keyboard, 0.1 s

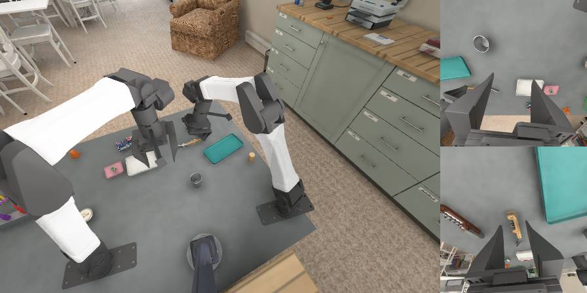R -79 609 535, -32 94 -13, 43 2 -90, 46. L -185 480 311, -2 100 0, -96 -2 -29, 75. Camera 638, 0 79 61, 100 0 0

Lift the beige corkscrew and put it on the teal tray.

R> d1 f4 w1
